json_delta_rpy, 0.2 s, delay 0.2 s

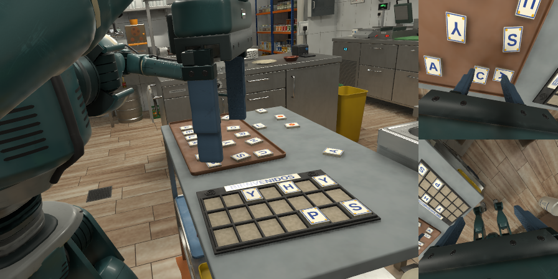R 412 -61 302, 0 0 -100, 0 -100 0, 110. L 220 477 60, 0 0 -100, 50 -87 0, 59. Base. Camera 488 -353 404, -29 89 -36, 96 28 -9

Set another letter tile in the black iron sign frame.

{"left": {"position": {"x": -32.4, "y": 43.4, "z": -0.2}, "rotation": {"roll": 0.3, "pitch": 0.1, "yaw": 0.7}}}
